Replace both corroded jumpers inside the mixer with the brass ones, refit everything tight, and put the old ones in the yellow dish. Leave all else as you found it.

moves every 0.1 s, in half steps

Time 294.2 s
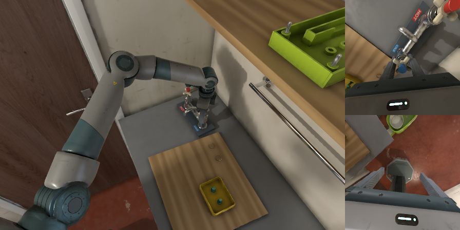C552 R467658212500600500464500407128e463606128 L527717413500600500535500594044e450618393

L497498499500590500500
L497498499500622500500
L497498499500634500500
L497498499500638500500
L497498499500640500500
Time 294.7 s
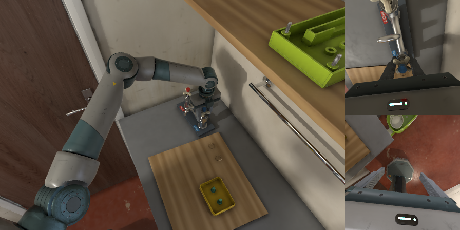C552 R467658212500600500464500407128e463606128 L527717413500600500595500531044e449620394

L497498499500640500500
L497498499500640500500
L497498499500638500500
L497498499500640500500
L497498499500640500500
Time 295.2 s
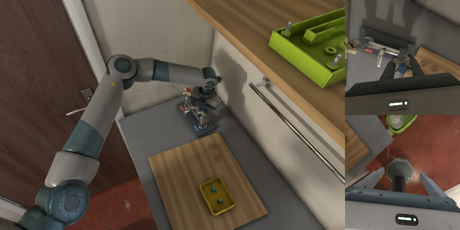C552 R467658212500600500464500407128e463606128 L527717413500600500575500434044e448622395

L499498498500640500500
L499498498500638500500
L499498498500638500500
L499498498500640500500
L499498498500640500500
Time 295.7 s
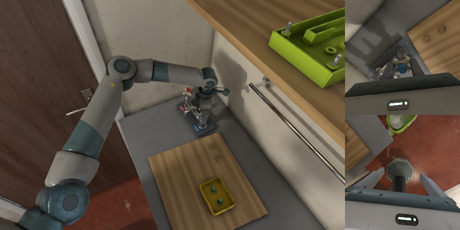C552 R467658212500600500464500407128e463606128 L527717413500600500482500402044e447624395

L499498498500640500500
L499498498500640500500
L499498498500640500500
L499498498500640500500
L499498498500640500500
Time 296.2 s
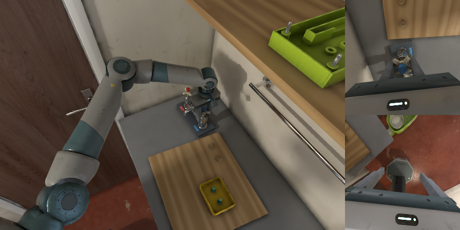C552 R467658212500600500464500407128e463606128 L527717413500600500406500465044e447625396

L499498498500634500500
L498498497500612500500
L498498497500584500500
L496498498500550500500
L497498499500526500500
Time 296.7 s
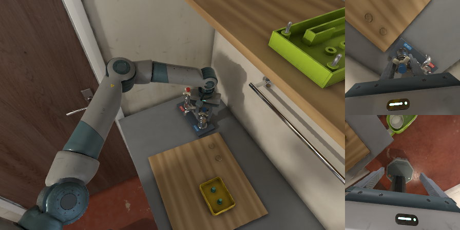C552 R467658212500600500464500407128e463606128 L527717413500600500404500529044e446626396

hold
hold
hold
L499498498500504500523
hold
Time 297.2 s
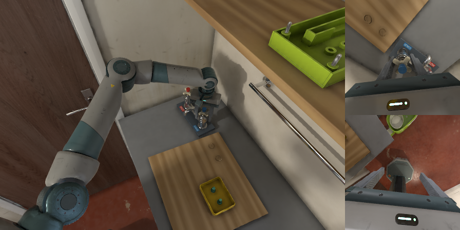C552 R467658212500600500464500407128e463606128 L527717413500600500405500531067e447626396

hold
hold
L496494500
L496480500
L497464499
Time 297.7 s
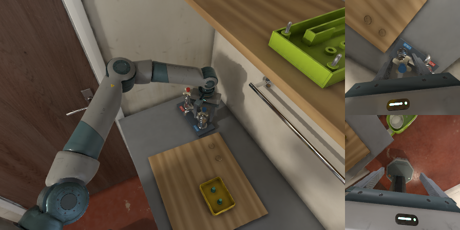C552 R467658212500600500464500407128e463606128 L527716413500600500405500532067e446626396

L498452497e494500501
L498448497
L497448499
L496448500
L497448499
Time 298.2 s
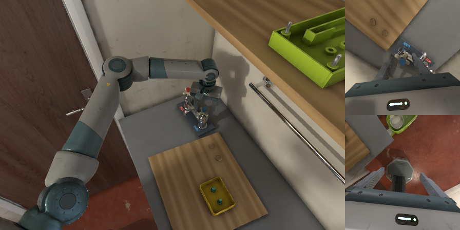C552 R467658212500600500464500407128e463606128 L527706413500600500405500532067e444625396

L497448499500492500500
L496450500500456500500
L495450503500414500468
L491452508500382500500
L487454513500370500500
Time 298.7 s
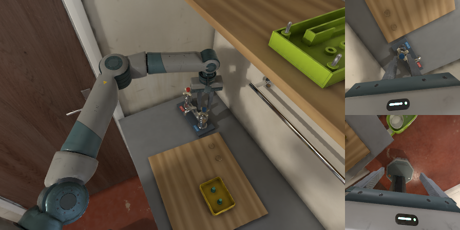C552 R467658212500600500464500407128e463606128 L527695414500600500401500483035e443622396

L482462523500366500500
L477472531500366500500
L473482536500366500500
L471492537500366500500
L469496538500366500500
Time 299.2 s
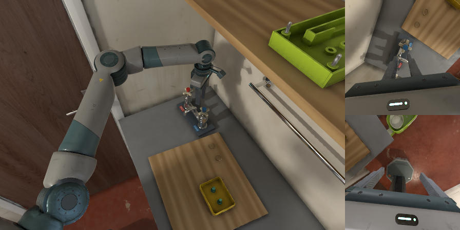C552 R467658212500600500464500407128e463606128 L522691421500600500461500408035e441618396

L471498540500366500500
L471502540500366500500
L473504536500374500500
L480504524500410500500
L489502512
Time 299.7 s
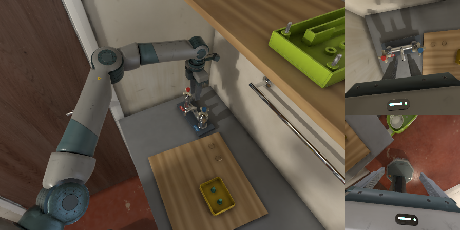C552 R467658212500600500464500407128e463606128 L517692428500600500544500410035e439615395

hold
hold
hold
L496526498
L496554498
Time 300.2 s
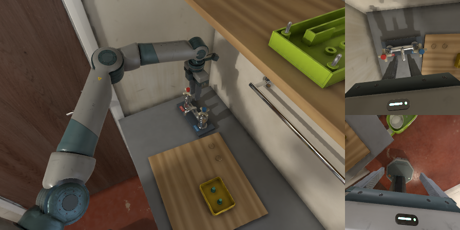C552 R467658212500600500464500407128e463606128 L517695429500600500547500412035e439615395

L497576499
L497582499
L497582499
L496580498
L496574498
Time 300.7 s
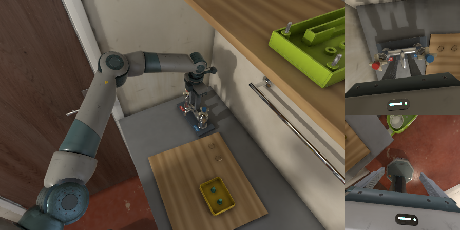C552 R467658212500600500464500407128e463606128 L517713429500600499547500412035e441620396

L497564499
L497552499
L497540499
L497522499502498499500
hold
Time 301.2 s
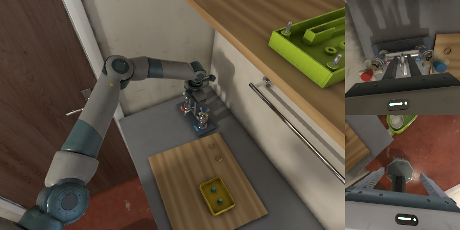C552 R467658212500600500464500407128e463606128 L517723429500600500547500412035e444624396

hold
L497498499500500500466
hold
hold
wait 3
L497490499
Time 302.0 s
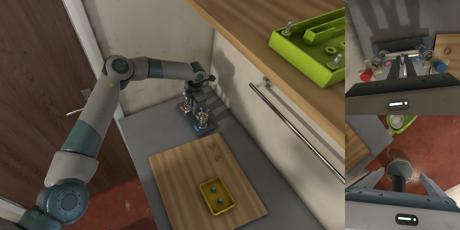C552 R467658212500600500464500407128e463606128 L517723429500600500547500412018e444624396

L495482503
L492480510
L488478519
L485478528
L482478535
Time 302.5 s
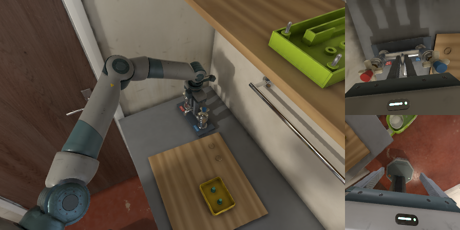C552 R467658211500600500464500407128e462606128 L517723429500600500547500412018e444624396

L480478543
L477480547
L477480550
L475480551
hold
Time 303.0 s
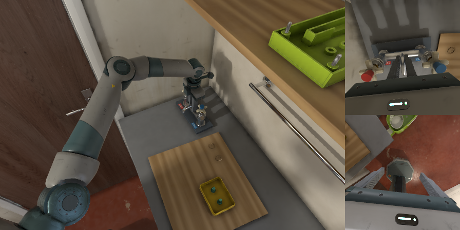C552 R467658212500600500464500407128e463605129 L515722434500600498546499411018e444625396

L481482531
L488490515
L491498508
L493500507
hold
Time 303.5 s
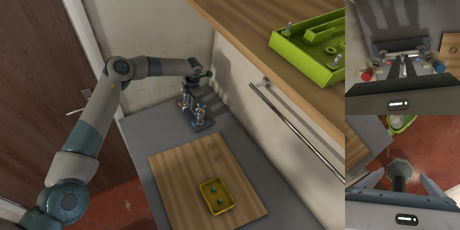C552 R467658212500600500464500407128e463605128 L514722435500600499546499411018e444625397

hold
L490502506503498501516
hold
L495500503
hold
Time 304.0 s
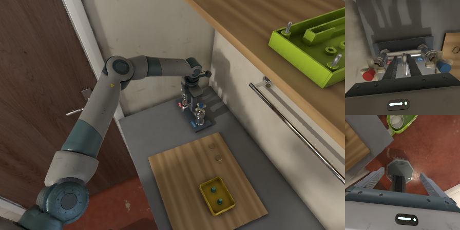C552 R467658212500600500464500407128e463606129 L513723437500600500547500412034e443625397

L498490497
L498472497
L497446499
L497416499
L497392499
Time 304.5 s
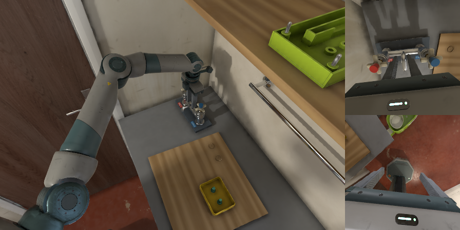C552 R467658212500600500464500407128e463606128 L514713436500600500547500412034e442623397

L497380499
L495376496
L485378491
L471386483500500500540
L443408469500500500540
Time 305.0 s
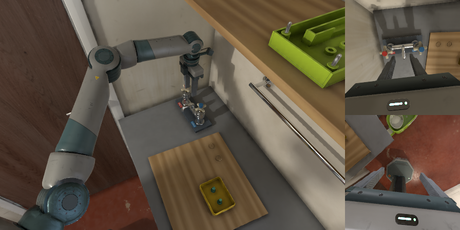C552 R467658212500600500464500407128e463606128 L511689435500600501547500412067e436614395

L419434456500500500540
L399458448499498498540
L394472444497500499537
L404480449
L421486457498500501500
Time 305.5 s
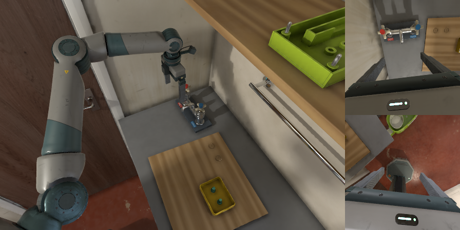C552 R466658212500600500464500407128e463606128 L492680424501600501547500412128e414602393

L450492472
hold
hold
L496498498
hold
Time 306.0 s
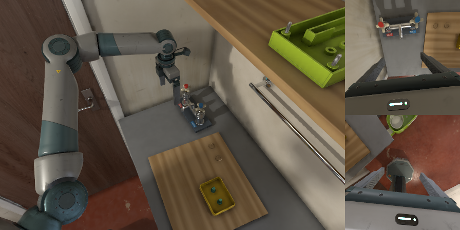C552 R467658212500600500464500407128e463606128 L487680422500600500547500412128e408600391

hold
hold
hold
hold
hold
hold
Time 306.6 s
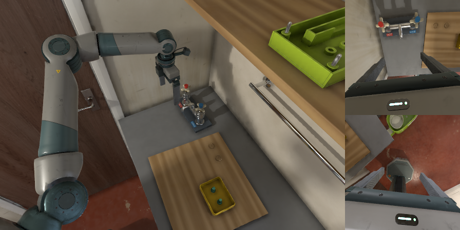C552 R467658212500600500464500407128e463606128 L487680422500600500547500412128e408600391

hold
hold
hold
hold
hold
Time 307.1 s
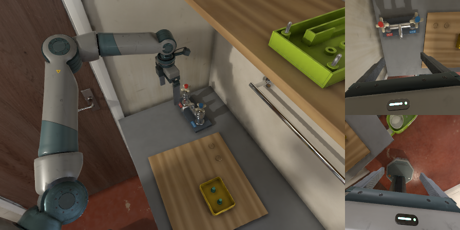C552 R467658212500600500464500407128e463606128 L487680422500600500547500412128e408600391

done
